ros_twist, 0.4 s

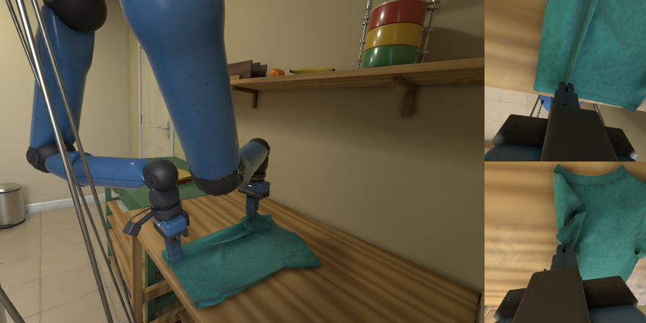R 516 54 68, 0 0 -100, 19 -98 0, 4. L 237 39 27, 17 0 -99, 0 -100 0, 4. Base. Camera 6 -446 397, 65 73 -21, 75 -65 8

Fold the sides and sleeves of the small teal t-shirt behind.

right_twist: {linear: {x: -0.005, y: -0.049, z: 0.034}, angular: {x: 0.01, y: 0.00, z: -0.43}}
right_gripper: {position: 0.000}
left_twist: {linear: {x: 0.000, y: 0.000, z: 0.000}, angular: {x: 0.00, y: 0.00, z: 0.00}}
left_gripper: {position: 0.006}
cmd_vel: {linear: {x: 0.000, y: 0.000}, angular: {z: 0.000}}
